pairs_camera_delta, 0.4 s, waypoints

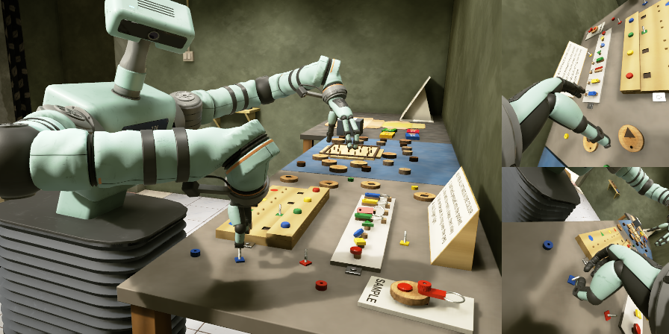R -17 129 708, -1 97 23, 4 -23 97, 6, tips 15 26 90, 15 53 91, 6 36 62. L 230 -65 1102, -1 97 23, -40 -22 89, 81, tips 13 10 103, 18 -89 104, 3 -90 105. Base. Camera 1118, 1 -97 -23

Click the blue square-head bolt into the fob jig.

R: position x=+0 y=+25 z=+5 rotation rx=+0.3 ry=-0.3 rz=-0.6 grip=+1 thumb thumb_x=+0 thumb_y=+0 thumb_z=+0 index index_x=+0 index_y=+0 index_z=+0 middle middle_x=+0 middle_y=+0 middle_z=+0 | L: position x=+0 y=+0 z=+0 | base forward=+0 left=+0 turn_left=+0.0
